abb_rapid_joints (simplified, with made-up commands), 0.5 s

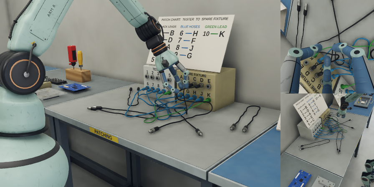R joints 7 21 107 -41 31 -73, 519 -155 135, 27 -39 -88, -11 89 -43, 27, tips 0 -22 147, 19 11 147, -19 11 147. Torso joints 272. Base. Camera -370 -846 415, 67 69 -26, 71 -70 -4
MoveAbsJ [7.0,20.7,107.0,-41.1,31.4,-73.3], v10, fine, tool0;
g_MoveTo 27.3;
Set_thumb [0.0,-21.6,146.8];
Set_index [18.6,10.9,146.7];
Set_middle [-18.9,10.8,146.6];
Set_torso [272.0];
Set_base [0.0,0.0,0.0];

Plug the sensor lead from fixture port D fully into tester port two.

MoveAbsJ [5.4,32.7,87.3,-27.8,65.1,-48.9], v200, fine, tool0;
g_MoveTo 27.4;
Set_index [19.0,10.7,146.6];
Set_middle [-18.7,10.7,146.5];
Set_base [0.2,0.0,0.0];
